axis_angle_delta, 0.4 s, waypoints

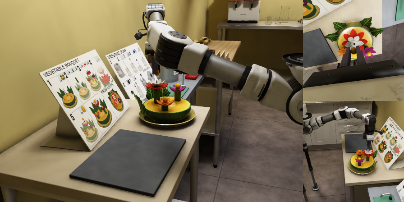R 779 -236 201, 0 0 -100, 9 -100 0, 17. Base. Camera 255 797 494, 44 -83 -34, -89 -46 -2

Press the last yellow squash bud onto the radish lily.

position: 0.2 -0.3 -0.2; rotation: -0.48 -0.87 0.06 0.3; gripper: 0.0
base: 0.0 0.0 0.0
